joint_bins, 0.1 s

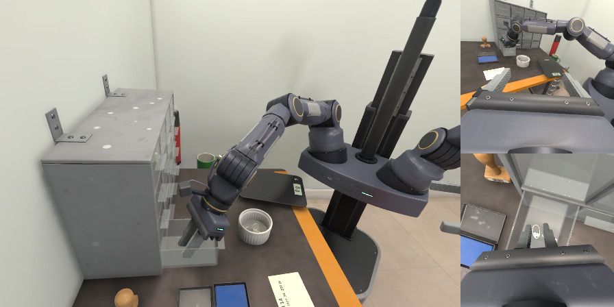R joints 0 75 14 26 -54 56 40, 800 -230 782, 47 -21 -86, -40 -92 0, 24. L joints 20 27 -3 96 59 82 60, 488 183 966, 19 -96 -21, -97 -22 13, 110. Torso joints 389. Camera 1051 51 1256, -70 -51 -50, -62 78 8

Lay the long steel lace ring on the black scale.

128 130 128 126 128 128 127 56 128 128 128 128 128 128 128 255 128
